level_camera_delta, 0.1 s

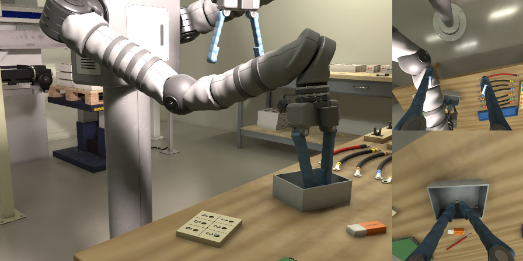R 235 264 708, 9 99 -14, 85 0 53, 12. L 103 34 1005, 0 100 0, 91 0 41, 124. Camera 299, 0 22 98, 100 -1 0

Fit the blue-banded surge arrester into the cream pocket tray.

R500506500500500500500
